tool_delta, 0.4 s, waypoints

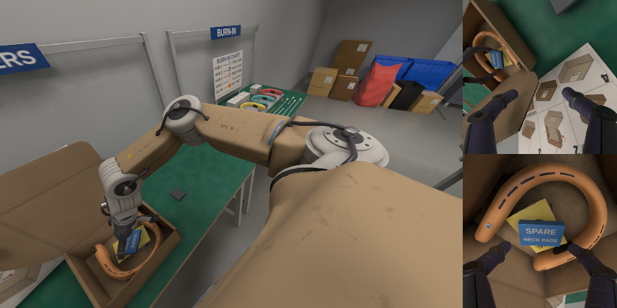R -349 562 193, -35 93 -7, 20 0 -98, 86, tips 0 -52 146, 0 51 147. L -549 404 64, 11 93 35, -89 25 -38, 67, tips 0 42 146, 0 -42 147. Base. Head -57 42. Camera 632, 0 68 74, 100 0 0

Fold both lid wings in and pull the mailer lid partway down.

R489476424498505511490t500505500i500495500 L500500500500500500501t500500499i500500500 B500500500
